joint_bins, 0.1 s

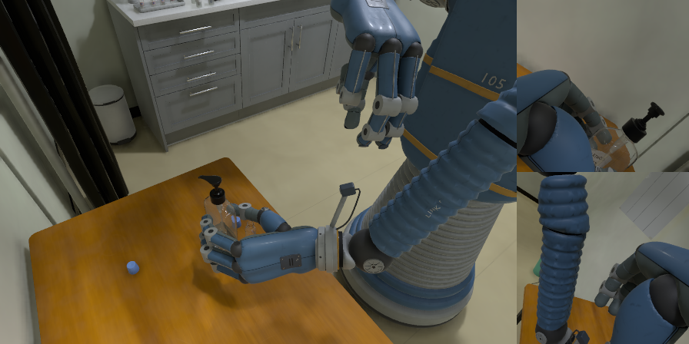R joints 122 40 68 116 -97 -28 24, 636 5 379, 28 21 -94, 44 84 32, 70, tips 26 27 198, 42 122 200, 11 123 200, -19 65 106. L joints 101 -11 7 73 -36 54 90, 864 -122 138, 17 -95 -27, -99 -16 -5, 39, tips 26 -40 198, 37 -105 199, 7 -104 199, -22 -102 193. Torso joints 238. Camera 1026 271 679, -40 -61 -69, -84 55 0

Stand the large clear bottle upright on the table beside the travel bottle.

128 128 128 128 129 128 127 116 128 128 128 128 128 128 128 128 128 128 128 128 128 128 128 128 127 128 128 40 128 128 128 128 128 128 128 128 128 128 128 128 128
